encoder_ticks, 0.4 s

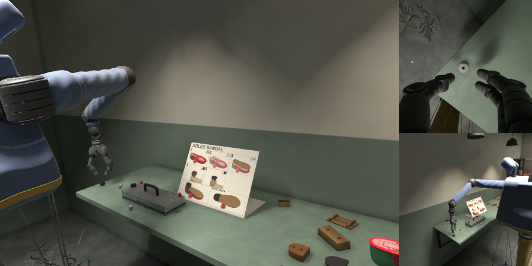R joints 97 -18 -118 79 -61 13 -118, 637 353 88, -1 -1 -100, 60 -80 0, 46, tips 0 -35 177, 15 34 178, -15 33 178. Torso joints 807. Base. Camera -291 -1168 620, 77 61 -20, 60 -79 -8
3153,1843,703,2948,1350,2193,702,46,0,-35,177,15,34,178,-15,33,178,807,0,0,2048

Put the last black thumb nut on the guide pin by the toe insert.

3118,1826,687,2916,1359,2170,682,46,0,-35,177,15,34,178,-15,33,178,807,0,0,2048
